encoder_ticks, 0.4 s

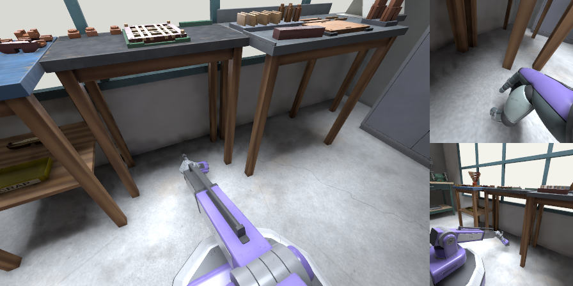R joints -2 66 192 -49 -54 126, 760 -85 63, 42 0 -91, 1 -100 0, 21, tips 15 20 122, 15 75 123, 7 36 87, -8 32 79, -18 33 71. Torso joints 15. Base. Camera 30 137 1000, 67 -30 -68, -41 -91 0
2021,2795,192,1489,1432,3487,21,15,20,122,15,75,123,7,36,87,-8,32,79,-18,33,71,15,0,0,2048

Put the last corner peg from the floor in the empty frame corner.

2021,2795,192,1489,1432,3487,20,15,20,122,15,75,123,7,36,87,-8,32,78,-18,33,71,15,83,0,2048
